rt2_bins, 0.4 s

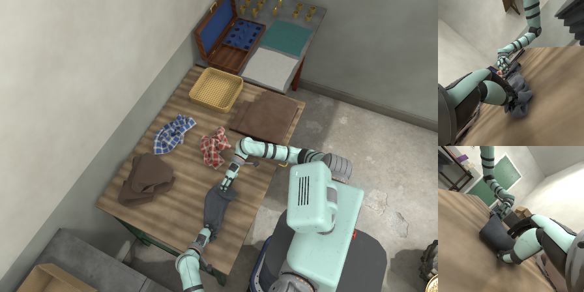R 459 -108 826, 7 58 -81, 9 81 58, 41, tips 13 14 104, 18 67 105, 3 67 105. L 439 102 815, 4 -47 -88, -7 88 -47, 0, tips 11 -43 102, 18 -39 104, 2 -40 104. Base. Camera 185 371 2148, 26 -43 -86, -89 -45 -5

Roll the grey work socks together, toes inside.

0 128 131 125 131 126 128 167 128 132 128 128 123 128 128 123 128 128 128 128 128 128 128 255 128 128 128 128 128 128 128 128 128 128 128 128
